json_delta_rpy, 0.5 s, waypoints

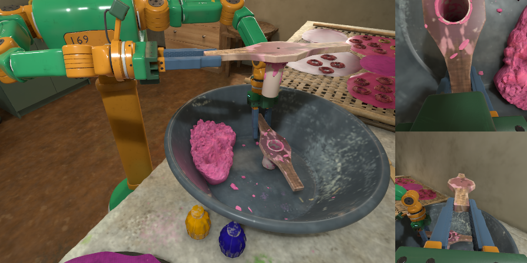R 417 256 370, 8 100 -4, 100 -8 0, 25. L 301 449 61, 24 0 -97, -4 -100 0, 26. Camera 825 144 537, -76 15 -63, 21 98 -2

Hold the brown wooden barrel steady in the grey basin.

{"right": {"position": {"x": 0.2, "y": 0.0, "z": 0.4}, "rotation": {"roll": 0.3, "pitch": 0.0, "yaw": 0.0}, "grip": 0.00}, "left": {"position": {"x": -11.8, "y": -1.4, "z": -12.1}, "rotation": {"roll": -0.4, "pitch": 4.1, "yaw": 0.1}, "grip": 0.00}}
